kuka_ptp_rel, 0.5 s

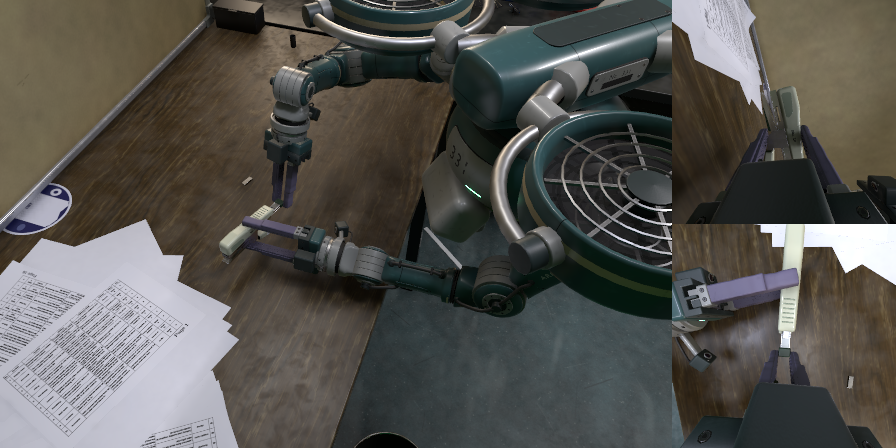R joints 44 57 -34 114 70 -97 11, 355 -244 80, 22 12 -97, 50 -87 0, 16. L joints 22 -14 -45 60 33 8 56, 440 -189 77, 73 -68 4, -11 -6 99, 46. Torso joints 445. Camera 576 462 834, -28 -60 -75, -90 43 0

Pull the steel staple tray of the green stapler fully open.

R: PTP_REL {A1 -7.34, A2 9.41, A3 4.47, A4 7.09, A5 4.56, A6 4.83, A7 0.77}
R: GRIP(0.0)
L: GRIP(36.5)
